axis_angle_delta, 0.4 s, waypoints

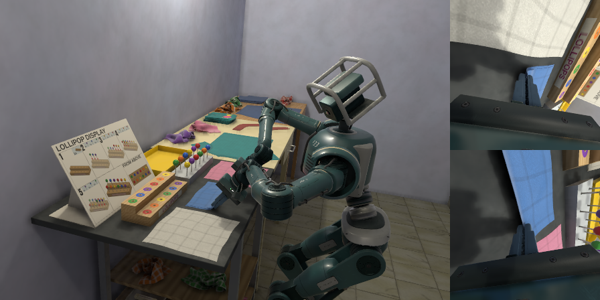R 445 40 24, 61 0 -79, 79 -1 61, 2. L 447 236 24, 61 0 -79, 79 1 61, 2. Base. Camera 96 1386 659, 26 -91 -33, -95 -30 7

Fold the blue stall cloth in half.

right position: 0.0 0.0 0.1; rotation: -0.95 -0.11 -0.28 0.1; gripper: 1.7
left position: 0.0 0.0 0.0; rotation: 0.84 0.24 0.49 0.1; gripper: 1.7
base: 0.0 0.0 0.0
